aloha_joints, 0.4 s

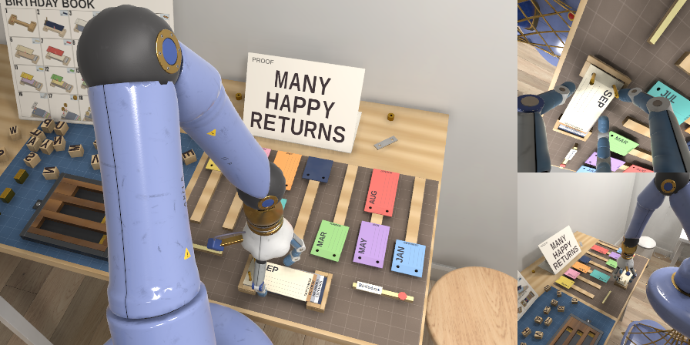R joints -26 37 -27 136 61 18 -56, 372 3 37, 1 0 -100, 100 1 1, 63, tips 0 -54 146, 27 16 147, -28 16 146. Torso joints 579. Base. Camera -57 -171 896, 58 24 -78, 30 -95 -7
[-0.448, 0.647, -0.475, 2.380, 1.061, 0.319, -0.984, 0.44, 0.000, -0.054, 0.146, 0.027, 0.016, 0.147, -0.028, 0.016, 0.146, 0.579, 0.000, 0.000, 0.000]

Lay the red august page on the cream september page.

[-0.531, 0.603, -0.597, 2.354, 0.920, 0.412, -0.889, 0.44, 0.000, -0.054, 0.146, 0.027, 0.016, 0.147, -0.028, 0.016, 0.146, 0.579, 0.000, 0.000, 0.000]
